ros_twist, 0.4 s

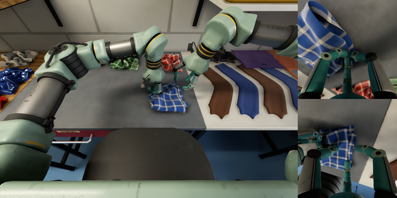R 480 -158 857, 12 23 -97, -34 -90 -25, 47, tips 0 -32 146, 27 16 146, -27 16 146. L 475 -25 798, 0 -3 -100, -7 100 -3, 2, tips 0 10 144, 8 -2 142, -7 -3 142. Base. Head 0 52. Camera 101 -2 1207, 62 0 -79, 0 -100 0

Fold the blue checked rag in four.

right_twist: {linear: {x: -0.002, y: -0.005, z: 0.001}, angular: {x: 0.00, y: -0.02, z: -0.04}}
right_gripper: {position: 0.050}
right_thumb: {thumb_x: 0.000, thumb_y: 0.000, thumb_z: 0.000}
right_index: {index_x: 0.000, index_y: 0.000, index_z: 0.000}
right_middle: {middle_x: 0.000, middle_y: 0.000, middle_z: 0.000}
left_twist: {linear: {x: 0.000, y: 0.000, z: 0.000}, angular: {x: 0.02, y: 0.00, z: 0.00}}
left_gripper: {position: 0.016}
left_thumb: {thumb_x: 0.000, thumb_y: 0.006, thumb_z: 0.004}
left_index: {index_x: 0.007, index_y: -0.004, index_z: 0.008}
left_middle: {middle_x: -0.005, middle_y: -0.005, middle_z: 0.008}
cmd_vel: {linear: {x: 0.000, y: 0.000}, angular: {z: 0.000}}
head: {pan: 0.00, tilt: 0.00}
